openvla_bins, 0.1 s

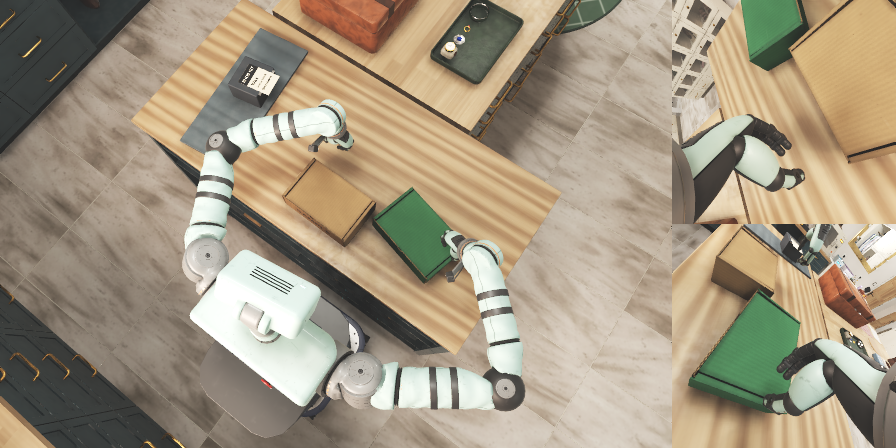R 314 74 1325, 9 39 92, -35 -85 40, 32, tips 12 17 105, 18 62 105, 3 62 105. L -7 -238 1417, -39 -5 92, -88 -27 -39, 30, tips 13 -18 104, 18 -61 105, 4 -61 105. Base. Camera 1444, -4 -28 -96

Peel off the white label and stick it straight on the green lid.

128 128 128 128 128 128 100 128 128 128 128 128 128 128 128 128 116 113 132 131 124 136 95 128 128 128 128 128 128 128 128 128 128 128 128
